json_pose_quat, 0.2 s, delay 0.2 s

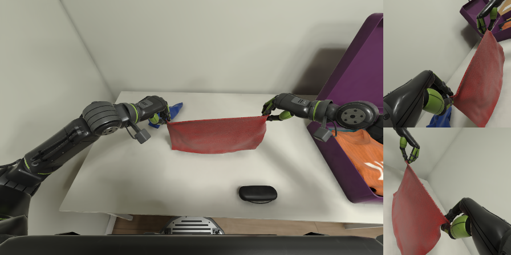R 459 -274 282, 31 25 -92, 68 62 40, 0, tips 15 38 125, 21 50 126, 7 50 126, -13 47 122, -28 49 109. L 447 92 280, 29 -23 -93, -74 56 -37, 0, tips 16 -35 123, 22 -50 125, 5 -40 122, -12 -47 122, -28 -49 110. Base. Head 0 52. Camera 98 -1 676, 62 0 -79, 0 -100 0
{"right": {"position": [0.459, -0.274, 0.282], "rotation": [0.093, 0.397, 0.895, 0.181], "gripper": 0.000, "thumb": [0.015, 0.038, 0.125], "index": [0.021, 0.050, 0.126], "middle": [0.007, 0.050, 0.126], "ring": [-0.013, 0.047, 0.122], "little": [-0.028, 0.049, 0.109]}, "left": {"position": [0.447, 0.092, 0.280], "rotation": [0.081, -0.438, 0.879, -0.170], "gripper": 0.000, "thumb": [0.016, -0.035, 0.123], "index": [0.022, -0.050, 0.125], "middle": [0.005, -0.040, 0.122], "ring": [-0.012, -0.047, 0.122], "little": [-0.028, -0.049, 0.110]}, "base": [0.000, 0.000, 0.000], "head": [0.001, 0.906]}

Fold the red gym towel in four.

{"right": {"position": [0.424, -0.261, 0.339], "rotation": [0.099, 0.397, 0.891, 0.197], "thumb": [0.020, 0.078, 0.102], "index": [0.018, 0.027, 0.114], "middle": [0.005, 0.037, 0.119], "little": [-0.028, 0.050, 0.109]}, "left": {"position": [0.424, 0.115, 0.338], "rotation": [0.083, -0.407, 0.888, -0.196], "thumb": [0.020, -0.068, 0.106], "index": [0.018, -0.027, 0.113], "middle": [0.005, -0.036, 0.120], "ring": [-0.012, -0.048, 0.122]}, "head": [-0.001, 0.907]}
